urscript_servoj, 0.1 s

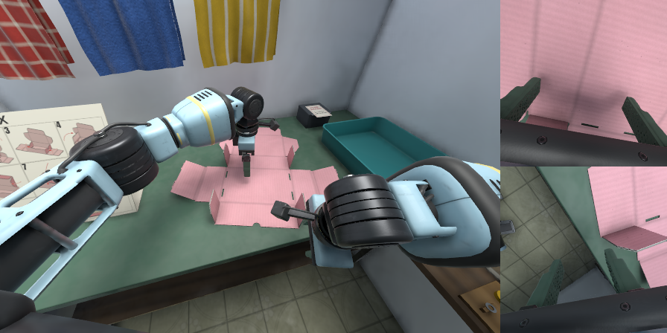R joints 117 33 -85 135 72 -96 6, 399 -101 848, 27 2 -96, 96 6 27, 55. L joints 118 7 -82 51 81 -92 -41, 658 75 823, 1 -1 -100, -100 -10 -1, 110. Torso joints 317. Base. Head 7 44. Camera 223 10 1221, 71 9 -69, 13 -99 0
servoj([2.0490, 0.5840, -1.4847, 2.3533, 1.2607, -1.6842, 0.0997]) # right
rq_move(127) # right
servoj([2.0527, 0.1267, -1.4289, 0.8876, 1.4153, -1.6005, -0.7224]) # left
rq_move(0) # left
set_torso([0.317])
set_base([0.000, 0.000, 0.0000])
set_head([0.1291, 0.7684])

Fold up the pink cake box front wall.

servoj([2.0460, 0.5843, -1.4879, 2.3597, 1.2517, -1.6818, 0.0956]) # right
servoj([2.0539, 0.1185, -1.4299, 0.8731, 1.4146, -1.6032, -0.7495]) # left
